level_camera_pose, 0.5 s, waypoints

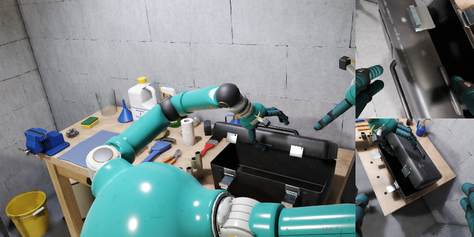R 359 373 745, -11 73 67, 86 -27 44, 126, tips 0 -75 146, 12 74 147, -12 74 147. L 248 542 964, 62 74 24, -69 67 -28, 94, tips 0 59 146, 12 -52 146, -12 -52 146. Camera 813, -5 42 90, 99 12 0
R590593436489573567586473544126t500500500i500500500m500500500 L562635491562574524431567472094t500500500i500500500m500500500

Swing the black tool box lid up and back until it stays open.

L563630495560576526431565469077t500489501i500505501m500505501
